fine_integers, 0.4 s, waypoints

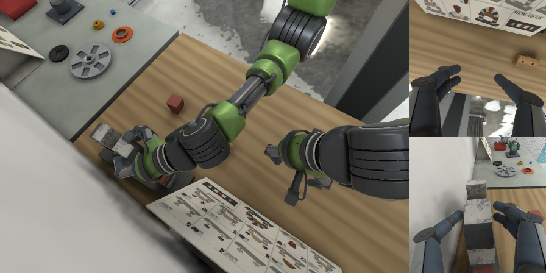R 729 -360 220, 15 -86 -49, -98 -17 0, 54, tips 0 -35 145, 12 35 146, -12 35 146. L 530 -32 231, -12 -1 -99, 20 -98 -1, 60, tips 0 39 145, 12 -38 146, -12 -38 147. Base. Camera 722 -28 739, -23 -36 -91, -66 74 -13
72935,-36018,21972,17365,-14542,10085,5356,0,-3530,14473,1151,3535,14632,-1151,3537,14616,52955,-3175,23114,-31191,-3115,1838,6012,0,3901,14508,1151,-3809,14648,-1152,-3833,14686,0,0,0

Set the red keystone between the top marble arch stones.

72768,-35411,23041,17519,-14574,10078,5668,0,-3716,14472,1151,3641,14631,-1152,3644,14615,52976,-3239,23107,-31188,-2986,1879,5996,0,3919,14509,1151,-3774,14645,-1152,-3798,14683,18,-37,-2
